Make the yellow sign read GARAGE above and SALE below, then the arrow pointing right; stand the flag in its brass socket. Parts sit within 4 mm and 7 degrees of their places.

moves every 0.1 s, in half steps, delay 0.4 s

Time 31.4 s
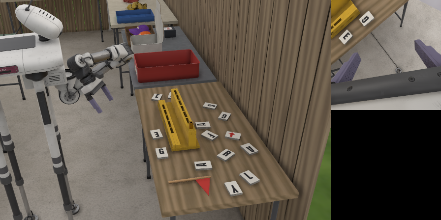C531 R428705602549586487473501404110e440673688

hold
R500496500
R500486500e500486500
R500472500e500472500
R500462500e500462500
R500452500e497456500
R500452500e497456500
R500458500e500460500
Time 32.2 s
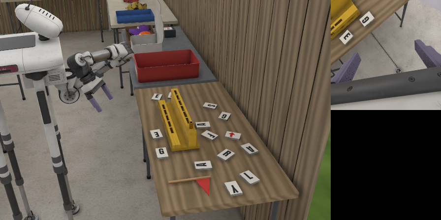C531 R428702602549586487473501404110e440670687

R500460500e500460500
R500460500e500460500
R500460500e500460500
R500460500e500460500
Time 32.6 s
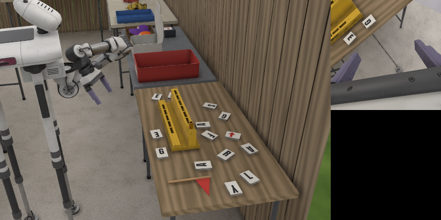C531 R428692602549586487473501404110e439661687

R500460500e500460500
R500462500e500460500
R500462500e500460500
R500460500e500460500
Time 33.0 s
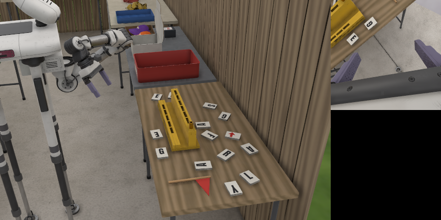C531 R428683602549586487473501404110e439652687

R500462500e500460500
R500466500e503462500
R500476500e504468499
R500488500e503482500
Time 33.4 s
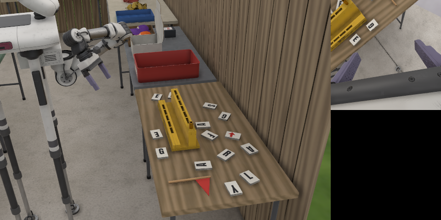C531 R428675602549586487473501404110e439646687

hold
hold
hold
hold
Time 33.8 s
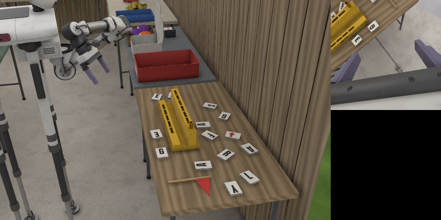C531 R428669602549586487473501404110e440637687

hold
B501498501
B502495503
B504490506
B506486508
B509482510
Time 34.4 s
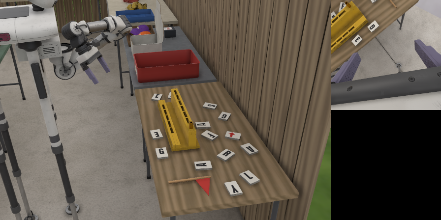C531 R428669602549586487473501404110e440637687

B510478512
B512474515
B513470517
B515467519
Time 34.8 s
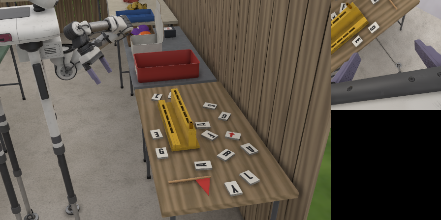C531 R432669601549586488475501403110e443637686

B516465520
B518463522
B519460523
B519458524
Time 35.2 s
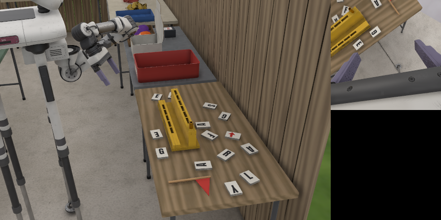C531 R443669597550586490479501402110e451637683

B519457524
B520457525
B521457525
B520457525
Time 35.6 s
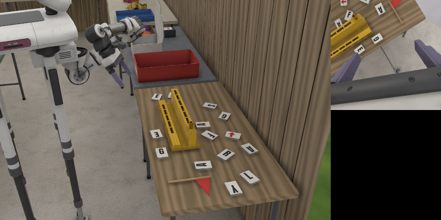C531 R459669593550586493486501401110e462637679

B520457525
B519458525
B519460523
B518462522
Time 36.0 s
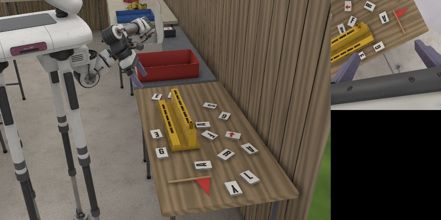C531 R478669590551586497494501400110e473637675

B517464521
B515466520
B514469517
B512473515
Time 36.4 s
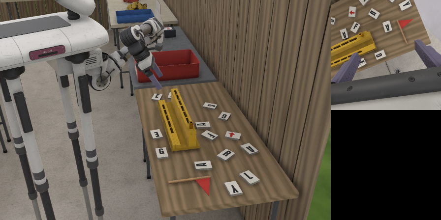C531 R496669588551586501501501400110e485637673

B511477514
B509480512
B507484509
B505489506
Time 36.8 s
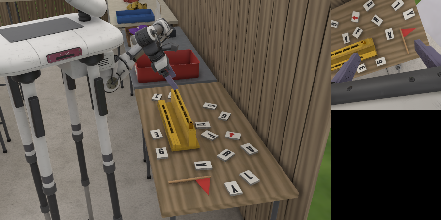C531 R510669587551586504506501400110e494637672

B503493504
hold
hold
hold
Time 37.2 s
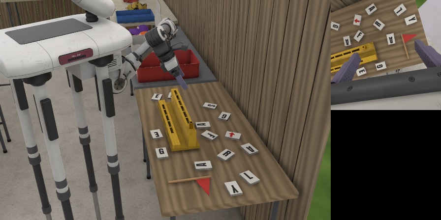C531 R518669588550586506510501400110e498637672

R507508515507506502500
R518518532515514503500
R528534547523522502500
R536548559529528504460
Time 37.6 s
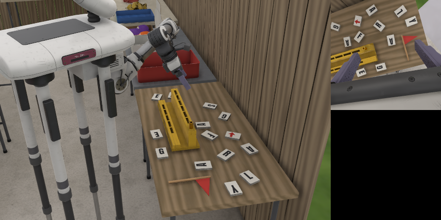C531 R519669588550586506510501401110e499637672

R543562571535532507500
R550570578539536509500e469526554
R551574583540538511500e461518556
R549572584540540511500
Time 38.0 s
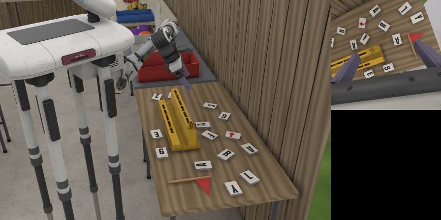C531 R523674595550586511498514401110e498643678

R549574584540540514500
R549576584540538516500
R549576584538536518500
R548576583539536519500
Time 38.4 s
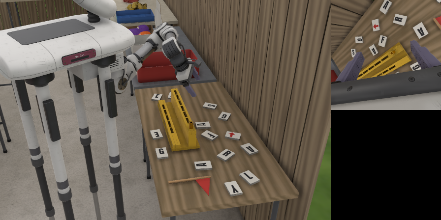C531 R532687610548585521474537411087e493647686

R548576583538536521500
R549576581536536522500e490522516
R549578581536536522500e497532513
R549578581536536525500e501524507
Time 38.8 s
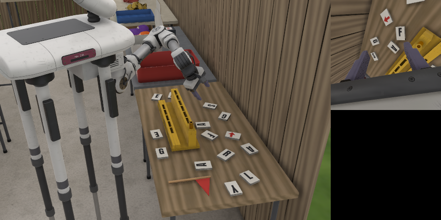C531 R543706631545583534442555440070e487655696

R548578580536534525500e506514501
R548576580535534526500
R550578578534532529500
R550578578534532529500
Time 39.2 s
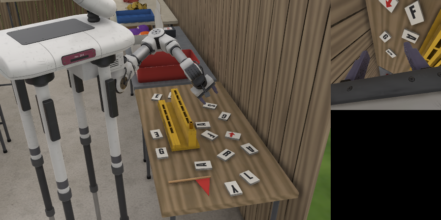C531 R553723649541579545421556475070e485660699

R548578577533530530500
R546576574531530531500
R543570568529526528500
R539562559523522525500
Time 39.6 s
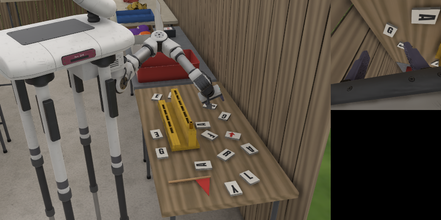C531 R563740666537575555408539509070e489663697

R531552547517518520500
R525540536513514515500
R518530524509508508500
R512520514505504503500
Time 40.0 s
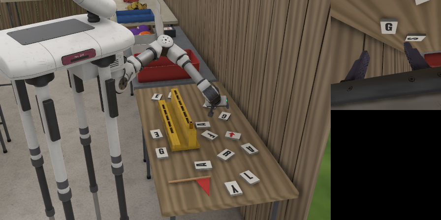C531 R571755681534570563407516532070e494667694

R504510507
hold
hold
R503522513
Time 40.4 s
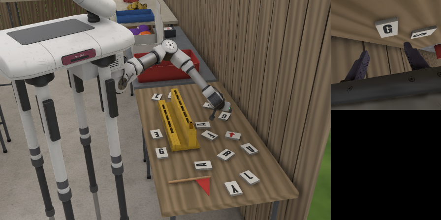C531 R577765689532567567410501543070e498673691

R505546527
R504560536500502500500
R505560535
R505550527
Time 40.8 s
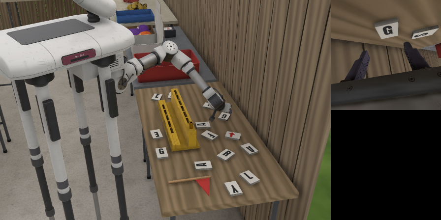C531 R577766690532567567410500543070e499674691

R504536515
R502520506
hold
hold
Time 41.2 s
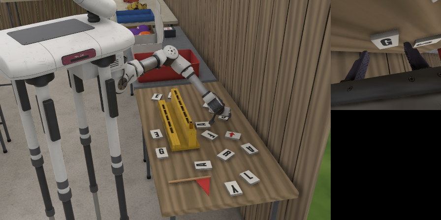C531 R578778698533567567410500544070e499682692

R499500498500500500475
R500500500
hold
hold
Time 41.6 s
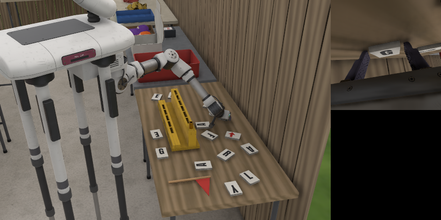C531 R578782699533567567410500544070e499684692

hold
hold
hold
hold
R496480501497498497500
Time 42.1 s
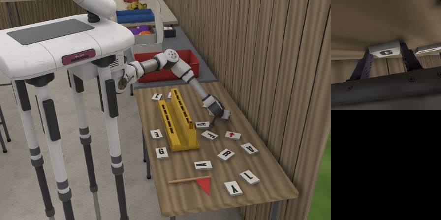C531 R578782699533567567410500544055e499684692

R488458505494494492500
R469446516485484479500
R450444524473474465500
R435440531464466454500e391472575
R427438534459462451500e368480576
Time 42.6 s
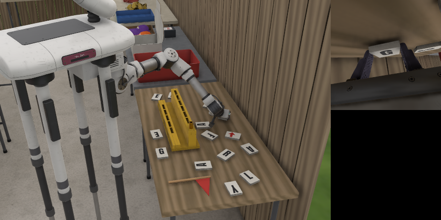C531 R577778699533567566409504542055e497681693

R423438535456458451500
R422438534455458452500
R421438537452456454500
R421440537450456456500
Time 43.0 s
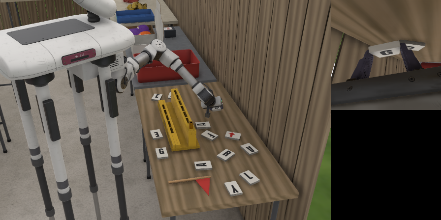C531 R564765705540571558409540515055e475675708

R420444535448456460500
R420444535447454461500
R420446535445454462500
R419448534443454466500
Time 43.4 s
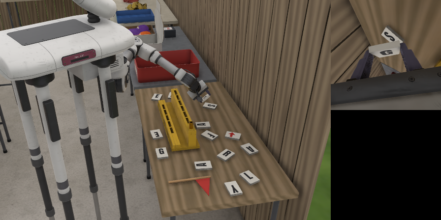C531 R547751712549574546431565468055e442675717

R419454534442454468500
R420462532442452470500
R425476531443456475500
R432490528449462480500
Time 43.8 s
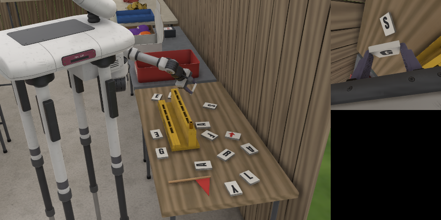C531 R530739719556576533469557424055e410680714

R446502526459468485500
R458510525468476490500
R474518519481486495500
R487520513493494498500
